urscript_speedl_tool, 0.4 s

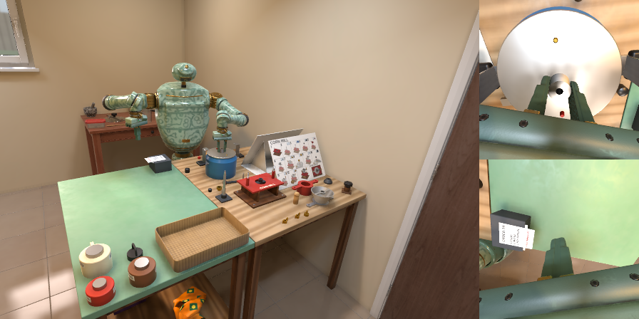R -534 514 1439, 0 100 1, -47 1 -88, 0. L -74 620 1601, 1 100 -1, -96 0 -29, 28. Base. Camera 782, 3 39 92, 100 -6 0

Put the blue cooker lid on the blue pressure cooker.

speedl(in_tool([0.000, 0.000, 0.000, 0.00, 0.00, 0.00]), a=5) # right
rq_move(255) # right
speedl(in_tool([0.000, 0.000, -0.001, 0.00, 0.01, 0.00]), a=5) # left
rq_move(143) # left
set_base([0.000, 0.000, 0.000])
